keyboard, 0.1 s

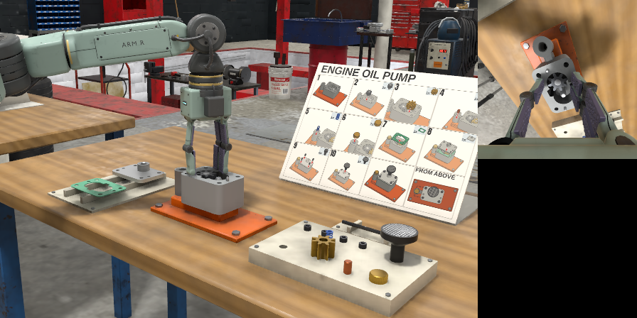R -59 313 1049, 0 100 -1, 89 0 46, 48. Base. Camera 420, 0 28 96, 100 -1 0

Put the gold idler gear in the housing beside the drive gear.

> d7 r7 s8 e1
